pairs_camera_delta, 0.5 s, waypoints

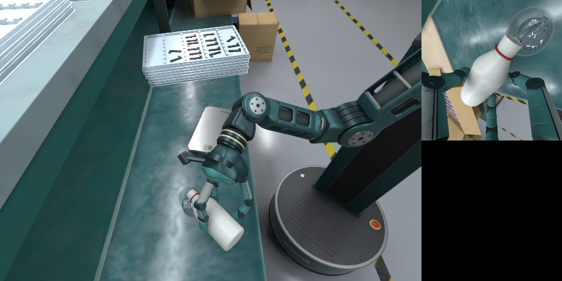R 21 165 490, -8 96 27, 67 -15 73, 56, tips 0 -51 152, 24 14 151, -25 14 151. Camera 584, -4 -63 -77

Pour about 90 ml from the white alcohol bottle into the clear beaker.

position x=+1 y=-2 z=-1 rotation rx=-1.2 ry=+0.8 rz=-0.6 grip=-15 thumb thumb_x=+0 thumb_y=+20 thumb_z=-3 index index_x=-13 index_y=-8 index_z=-6 middle middle_x=+13 middle_y=-7 middle_z=-6
